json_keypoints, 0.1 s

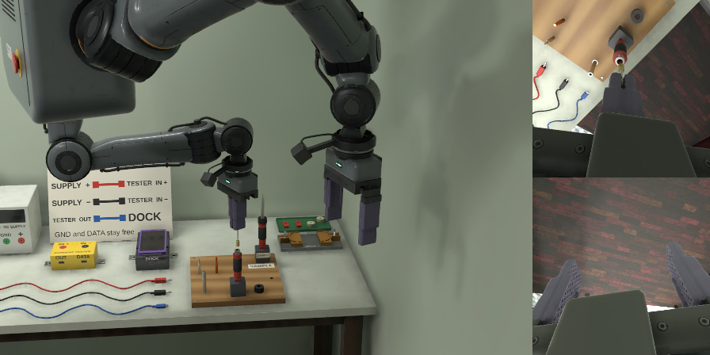R 350 -404 410, 0 0 -100, 0 -100 0, 94. L 376 105 197, 0 0 -100, 16 -99 0, 2. Base. Camera -292 -1397 948, 41 84 -36, 90 -44 0
{"right": {"points": [349.9, -403.7, 529.9, 349.9, -346.7, 409.9, 349.9, -460.7, 409.9]}, "left": {"points": [375.9, 104.4, 317.2, 377.5, 93.9, 197.2, 373.9, 115.8, 197.2]}, "base": [0.0, 0.0, 0.000]}

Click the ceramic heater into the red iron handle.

{"right": {"points": [350.0, -403.8, 529.9, 350.0, -346.7, 409.9, 350.0, -460.7, 409.9]}, "left": {"points": [375.5, 106.6, 313.2, 376.9, 97.1, 193.2, 373.6, 116.9, 193.2]}}
